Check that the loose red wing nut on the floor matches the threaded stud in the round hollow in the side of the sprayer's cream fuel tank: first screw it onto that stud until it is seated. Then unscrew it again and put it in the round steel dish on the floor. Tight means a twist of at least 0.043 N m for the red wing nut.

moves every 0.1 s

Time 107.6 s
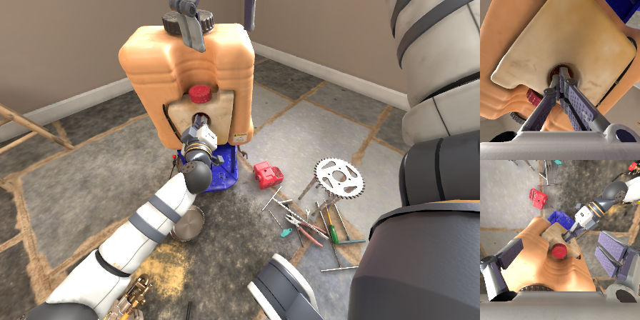C553 R487526341500600500430500428120e547499332 L465584351489517598415550482000e438570236

L500503499494510556500
L500503499493510556500
L500503500493511557500e490468514
L500502500493511557500
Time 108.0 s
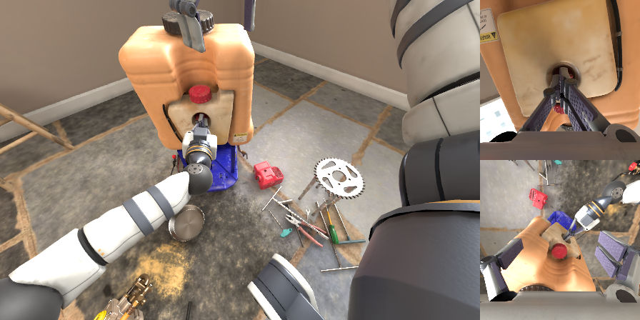C553 R487526341500600500430500428120e547499332 L465585351489517598404471494000e433559241

L499502500493510556500
L499502501494510557500e501468514
L498502501494511557500
L497502501493510557500
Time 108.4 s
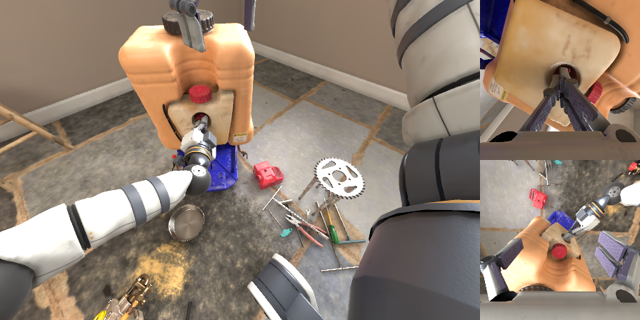C553 R487526341500600500430500428120e547498332 L464586351490517598455411510000e433546247

L497500501493510557500e511467513
L498500501494509553500
L498500502496506534500
L500500504498502510500
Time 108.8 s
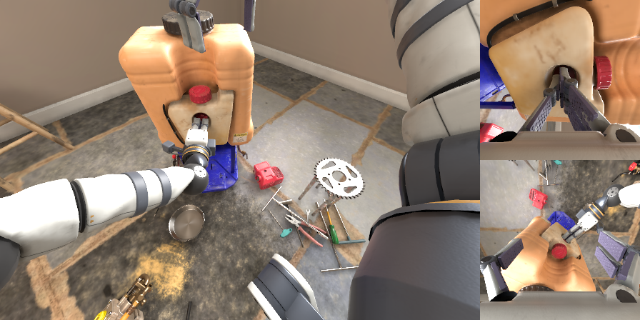C553 R487526341500600500430500428120e547499332 L463586352490517598515403518000e437535252

L502500503501496479500
L503500501504492456500
L503499501506490444500e488532488
L503499501506489441500
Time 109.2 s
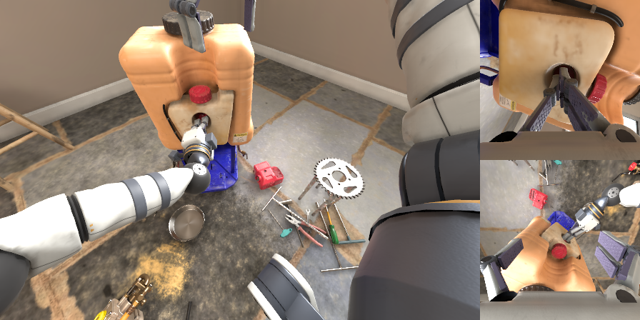C553 R487526341500600500430500428120e547499332 L464586352489517598457410511000e434542249

L503499501506489441500
L502499502506489441500e498535486
L501498502506489442500
L500498502506489442500
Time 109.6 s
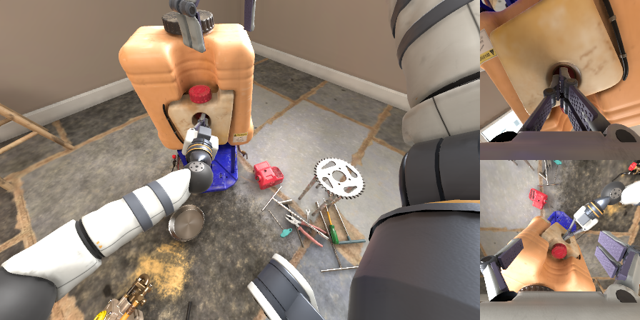C553 R487526341500600500430500428120e547499332 L465585352489518598405470495000e433555243

L499497502506489441500e508533485
L498498502506489441500
L498498502506489440500
L497499502506489441500
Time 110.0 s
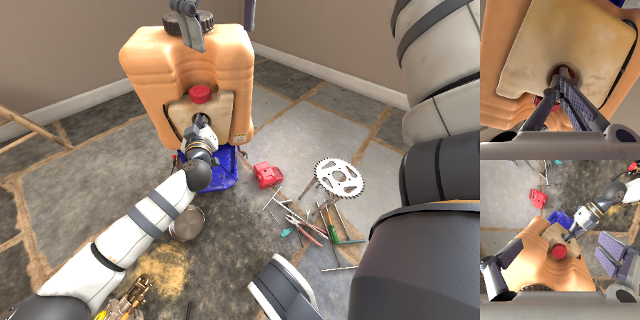C553 R487526341500600500430500428120e547499332 L465584352489519598415549481000e437567238

L497499503506489441500e522528488
L497500503506489441500
L497500502506489441500
L497501502506489445500
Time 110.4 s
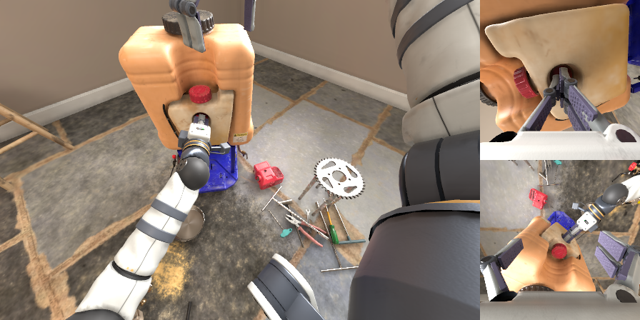C553 R487526341500600500430500428120e547499332 L464583352489519598480596479000e445577233

L498501502504493464500
L499501501502497484500
hold
hold
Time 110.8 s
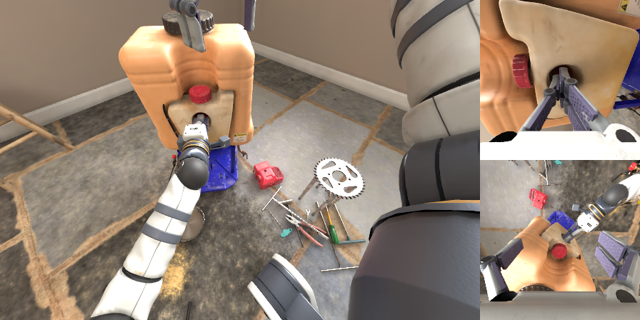C553 R487526341500600500430500428120e547499332 L463583352489519598502598481000e450580232

hold
L500501500501500500500
L500501498501501503500
L501501497499504522500e492498499
L501500497497507542500
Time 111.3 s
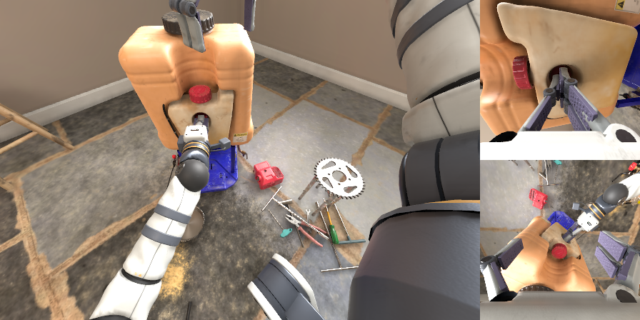C553 R487526341500600500430500428120e547498332 L464583352490517598491598482000e449580231

L502501498495509554500
L501502499494509557500
L501502500494509556500e478476512
L501502500494510556500
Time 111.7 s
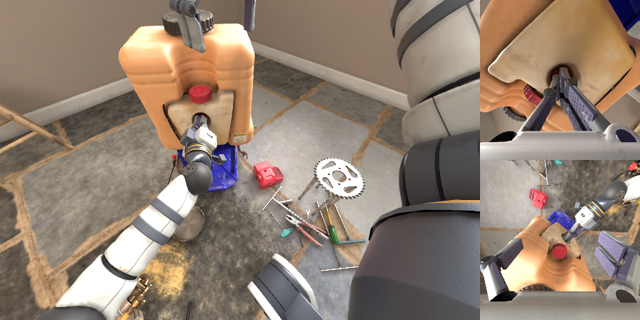C553 R487526341500600500430500428120e547499332 L465584351488516598422560481000e439572235

L501503499493510556500
L500503499493509556500e486472512
L500503500494509555500
L500502501494510555500
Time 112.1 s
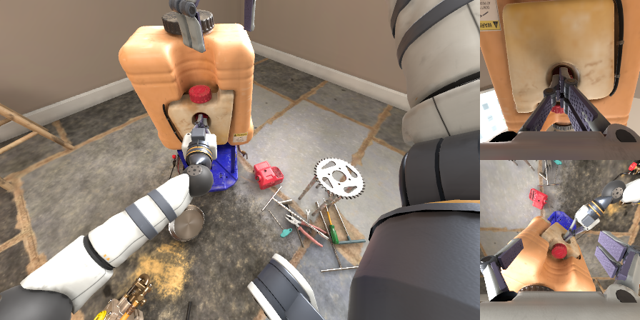C553 R487526341500600500430500428120e547498332 L465585351489516598402484491000e433561240

L499502500493510556500
L498502500493509556500e499468514
L498502501494509556500
L498502501494509556500
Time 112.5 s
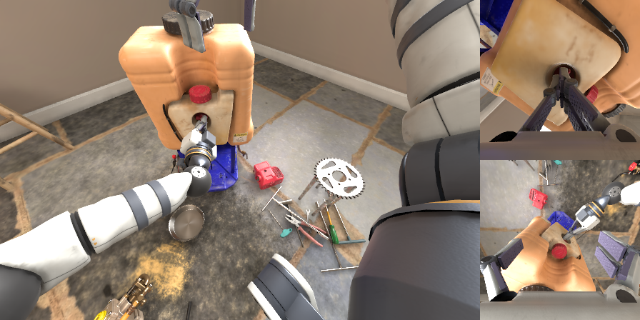C553 R487526341500600500430500428120e547499332 L464586351489515598443418506000e433548246

L498501501493509556500e509469513
L497500501494508552500
L498500503496505534500
L499500504498501510500
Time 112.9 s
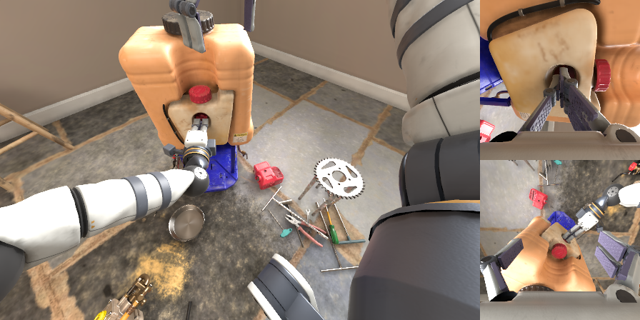C553 R487526341500600500430500428120e547499332 L463586351490515598509402516000e437537251

L501500503501497480500
L503500501504493456500
L503499501505491444500e490530489
L503499501506490442500
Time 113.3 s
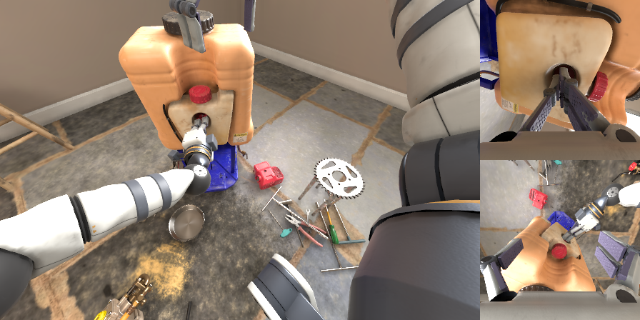C553 R487526341500600500430500428120e547499332 L464586352489516598462408511000e434544248

L502499501506490442500e496534486
L502498502506490442500
L500497502506490442500
L500498502506490443500e506532486
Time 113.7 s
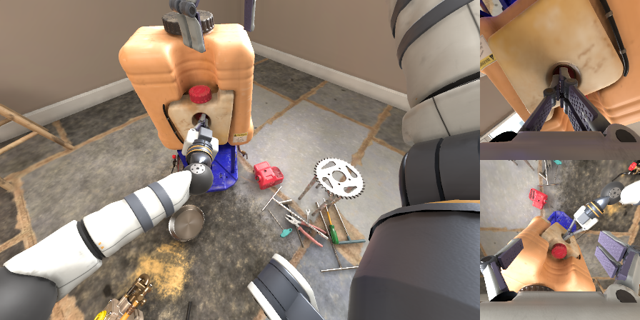C553 R487526341500600500430500428120e547499332 L465585352489517598407463496000e433556243

L499498502506490442500
L498498502506490442500
L498498502506490443500e515529487
L497499502506490443500
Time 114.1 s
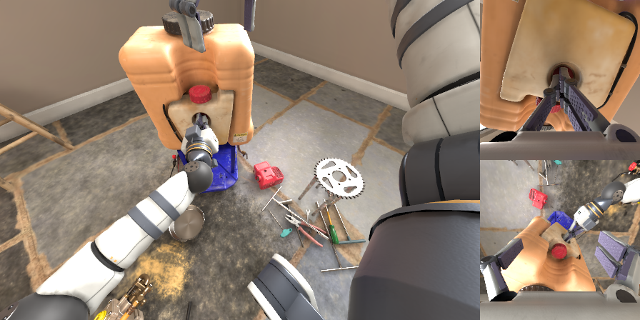C553 R487526341500600500430500428120e547499332 L465584352489517598410540483000e437568237

L497499502506490442500
L497500502506490442500e525523489
L497500502506490442500
L498500501506491446500
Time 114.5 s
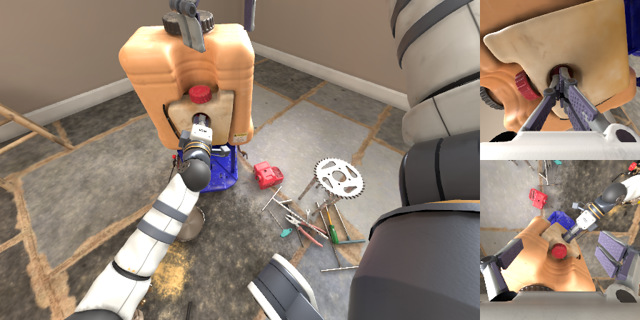C553 R487526341500600500430500428120e547499332 L464583352489517598470593480000e446578233

L499501499504494464500
L500501497
hold
hold
